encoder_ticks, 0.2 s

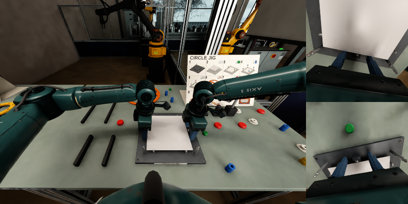R joints 118 39 -127 117 -78 65 -22, 400 -164 875, 1 0 -100, -100 -1 -1, 60. L joints 86 21 -87 105 85 -96 -6, 400 36 880, 1 6 -100, -100 -1 -1, 60. Torso joints 322. Base. Head 0 38. Camera 115 0 1263, 79 0 -61, 0 -100 0
3391,2490,608,3376,1159,2783,1798,60,3021,2283,1059,3240,3018,959,1983,60,322,0,0,2048,2049,2480

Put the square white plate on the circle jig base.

3383,2485,611,3375,1160,2771,1795,60,3019,2280,1063,3239,3018,970,1988,60,322,0,0,2048,2049,2480
